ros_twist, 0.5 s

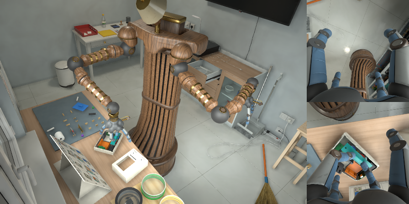R 551 34 77, 0 0 -100, 94 33 -1, 30, tips 0 -24 178, 116 0 177, 0 25 178, -116 0 177. L -153 714 211, 0 -1 -100, 66 75 0, 195, tips 0 110 179, 110 0 179, 0 -110 179, -110 0 179. Base. Camera 1322 837 1279, -66 -42 -62, -58 82 6

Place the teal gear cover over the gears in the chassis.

right_twist: {linear: {x: 0.001, y: 0.001, z: -0.011}, angular: {x: 0.00, y: 0.00, z: 0.00}}
right_gripper: {position: 0.015}
right_thumb: {thumb_x: 0.000, thumb_y: 0.000, thumb_z: 0.000}
right_index: {index_x: 0.000, index_y: 0.000, index_z: 0.000}
right_middle: {middle_x: 0.000, middle_y: 0.000, middle_z: 0.000}
right_ring: {ring_x: 0.000, ring_y: 0.000, ring_z: 0.000}
left_twist: {linear: {x: 0.000, y: 0.000, z: 0.000}, angular: {x: 0.00, y: 0.00, z: 0.00}}
left_gripper: {position: 0.195}
left_thumb: {thumb_x: 0.000, thumb_y: 0.000, thumb_z: 0.000}
left_index: {index_x: 0.000, index_y: 0.000, index_z: 0.000}
left_middle: {middle_x: 0.000, middle_y: 0.000, middle_z: 0.000}
left_ring: {ring_x: 0.000, ring_y: 0.000, ring_z: 0.000}
cmd_vel: {linear: {x: 0.000, y: 0.000}, angular: {z: 0.000}}
